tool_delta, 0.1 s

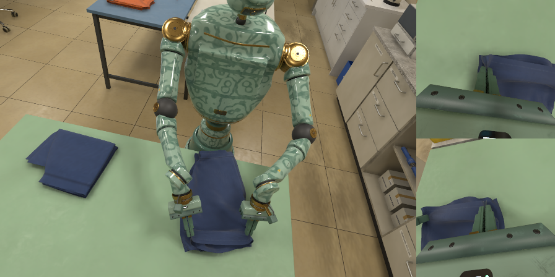R 63 892 355, 28 75 -60, -96 18 -23, 2. L 283 911 378, -9 90 -42, -99 -11 -2, 3. Base. Camera 1756, 10 74 67, 99 -14 0

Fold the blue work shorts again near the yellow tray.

R493511510502501499498 L500499503500500500497 B500500500
